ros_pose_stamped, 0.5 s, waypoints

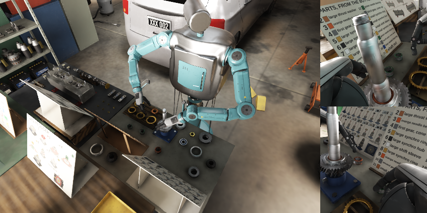R 395 -187 106, -16 48 -86, 95 31 0, 50, tips 15 2 124, 15 91 125, 6 44 75. L 438 7 115, -20 -41 -89, -86 51 -4, 96, tips 9 15 121, 23 -120 118, 4 -122 122. Base. Camera 1062 423 1105, -54 -40 -74, -56 83 -4
right_pose: {position: {x: 0.3945, y: -0.1872, z: 0.1065}, orientation: {x: -0.567, y: -0.781, z: -0.153, w: 0.212}}
right_gripper: {position: 0.0498}
right_thumb: {thumb_x: 0.0154, thumb_y: 0.0025, thumb_z: 0.1245}
right_index: {index_x: 0.0151, index_y: 0.0907, index_z: 0.1252}
right_middle: {middle_x: 0.0062, middle_y: 0.0438, middle_z: 0.0745}
left_pose: {position: {x: 0.4375, y: 0.0071, z: 0.1151}, orientation: {x: 0.476, y: -0.847, z: 0.132, w: 0.194}}
left_gripper: {position: 0.0960}
left_thumb: {thumb_x: 0.0093, thumb_y: 0.0153, thumb_z: 0.1213}
left_index: {index_x: 0.0228, index_y: -0.1199, index_z: 0.1176}
left_middle: {middle_x: 0.0043, middle_y: -0.1219, middle_z: 0.1219}
base: {forward: 0.0000, left: 0.0000, turn_left: 0.000}

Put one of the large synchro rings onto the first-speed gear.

right_pose: {position: {x: 0.3892, y: -0.1762, z: 0.0851}, orientation: {x: -0.543, y: -0.798, z: -0.146, w: 0.216}}
right_gripper: {position: 0.0497}
right_thumb: {thumb_x: 0.0153, thumb_y: 0.0026, thumb_z: 0.1245}
right_index: {index_x: 0.0151, index_y: 0.0909, index_z: 0.1252}
right_middle: {middle_x: 0.0062, middle_y: 0.0438, middle_z: 0.0746}
left_pose: {position: {x: 0.4313, y: 0.1013, z: 0.1690}, orientation: {x: 0.450, y: -0.865, z: 0.120, w: 0.186}}
left_thumb: {thumb_x: 0.0090, thumb_y: 0.0147, thumb_z: 0.1218}
left_index: {index_x: 0.0234, index_y: -0.1201, index_z: 0.1177}
left_middle: {middle_x: 0.0043, middle_y: -0.1224, middle_z: 0.1220}
